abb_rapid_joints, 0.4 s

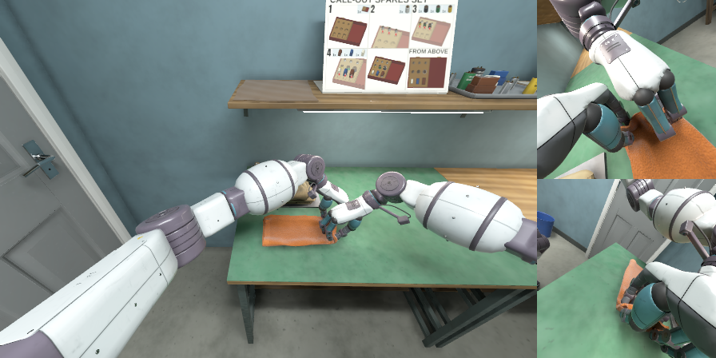R joints 85 57 -73 92 116 -60 -74, 680 -237 804, 0 15 -99, -2 99 15, 7, tips 22 47 151, 30 73 153, 6 75 153. L joints 91 4 -71 65 79 -64 -39, 766 -241 805, 1 3 -100, -2 100 3, 8, tips 21 -42 153, 30 -71 155, 6 -70 155. Torso joints 435. Base. Head 0 37. Camera 223 0 1403, 80 0 -60, 0 -100 0
T_ROB_R: MoveAbsJ [85.4,57.1,-72.8,91.7,116.5,-60.3,-73.5], vmax, fine, tool0;
T_ROB_R: g_MoveTo 7.3;
T_ROB_R: Set_thumb [21.8,46.6,150.8];
T_ROB_R: Set_index [29.5,73.4,152.8];
T_ROB_R: Set_middle [5.7,75.2,153.1];
T_ROB_L: MoveAbsJ [90.6,4.2,-70.7,64.6,79.5,-63.6,-38.6], vmax, fine, tool0;
T_ROB_L: g_MoveTo 8.3;
T_ROB_L: Set_thumb [21.0,-41.9,153.2];
T_ROB_L: Set_index [29.9,-71.1,155.3];
T_ROB_L: Set_middle [5.7,-70.2,154.8];
Set_torso [434.7];
Set_base [0.0,0.0,0.0];
Set_head [0.0,37.1];

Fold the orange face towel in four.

T_ROB_R: MoveAbsJ [85.4,57.0,-72.8,91.7,116.4,-60.3,-73.4], vmax, fine, tool0;
T_ROB_R: g_MoveTo 0.0;
T_ROB_R: Set_thumb [22.8,54.8,149.1];
T_ROB_R: Set_index [29.5,67.0,152.1];
T_ROB_R: Set_middle [5.7,72.3,153.1];
T_ROB_L: MoveAbsJ [90.5,4.3,-70.6,64.5,79.6,-63.6,-38.8], vmax, fine, tool0;
T_ROB_L: g_MoveTo 0.0;
T_ROB_L: Set_thumb [21.8,-44.6,152.6];
T_ROB_L: Set_index [30.1,-60.0,153.7];
T_ROB_L: Set_middle [5.6,-60.4,154.3];
